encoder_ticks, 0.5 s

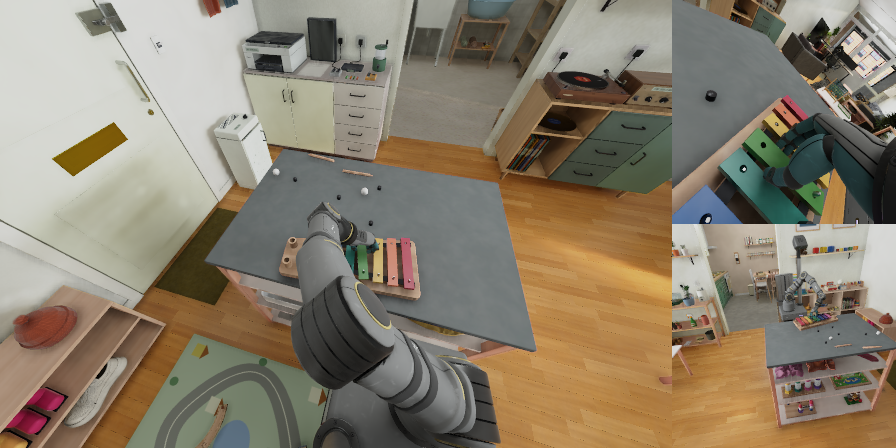R joints -95 41 -59 107 -2 62 119, 396 185 68, 10 2 -100, 26 -97 0, 28, tips 13 18 104, 18 59 105, 3 59 105. Torso joints 515. Base. Head 15 52. Camera 29 162 663, 58 17 -79, 26 -97 -1
966,2515,1380,3266,2021,2749,3396,28,13,18,104,18,59,105,3,59,105,515,0,0,2048,2220,2640

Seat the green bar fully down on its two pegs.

966,2516,1380,3266,2021,2748,3396,10,13,27,103,18,53,104,3,56,105,515,0,0,2048,2218,2640
